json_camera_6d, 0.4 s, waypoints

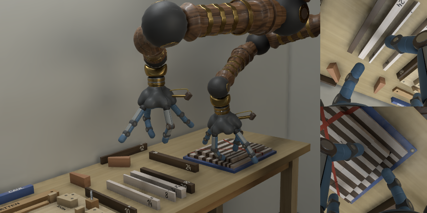R 272 181 1639, 20 89 40, -76 40 -52, 52, tips 0 -37 179, 131 0 168, 0 35 178, -132 0 169. L -6 103 1449, 4 98 21, 55 16 -82, 60, tips 0 40 179, 144 0 160, 0 -40 179, -144 0 159. Base. Camera 590, -4 -98 -21
{"right": {"position": [0.272, 0.181, 1.639], "rotation": [0.624, 0.201, -0.755, -0.756, 0.403, -0.517], "gripper": 0.052, "thumb": [0.000, -0.037, 0.179], "index": [0.131, 0.000, 0.168], "middle": [0.000, 0.035, 0.178], "ring": [-0.132, 0.000, 0.169]}, "left": {"position": [-0.006, 0.103, 1.449], "rotation": [0.836, -0.147, 0.529, 0.548, 0.160, -0.821], "gripper": 0.060, "thumb": [0.000, 0.040, 0.179], "index": [0.144, 0.000, 0.160], "middle": [0.000, -0.040, 0.179], "ring": [-0.144, 0.000, 0.159]}, "base": [0.000, 0.000, 0.000]}

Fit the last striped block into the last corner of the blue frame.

{"right": {"position": [0.279, 0.102, 1.623], "rotation": [0.453, 0.228, -0.862, -0.870, 0.326, -0.370], "gripper": 0.057, "thumb": [0.000, -0.038, 0.178], "index": [0.146, 0.000, 0.158], "middle": [0.000, 0.038, 0.178], "ring": [-0.145, 0.000, 0.158]}, "left": {"position": [-0.006, 0.104, 1.448], "rotation": [0.836, -0.147, 0.529, 0.548, 0.160, -0.821], "gripper": 0.060, "thumb": [0.000, 0.040, 0.178], "index": [0.146, 0.000, 0.158], "middle": [0.000, -0.040, 0.178], "ring": [-0.145, 0.000, 0.159]}, "base": [0.000, 0.000, 0.000]}
